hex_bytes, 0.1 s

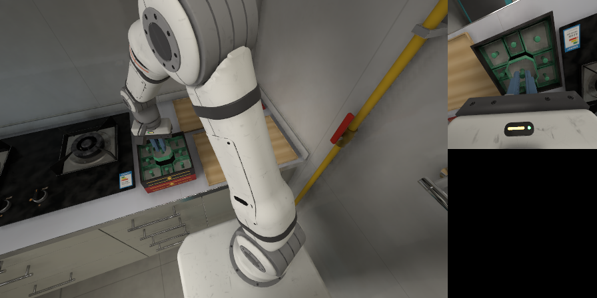R -222 561 425, 0 100 0, -100 0 -7, 11. Base. Camera 688, 0 80 60, 100 0 0

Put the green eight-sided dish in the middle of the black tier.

7F37FE81A7E47FE81CF13800800800
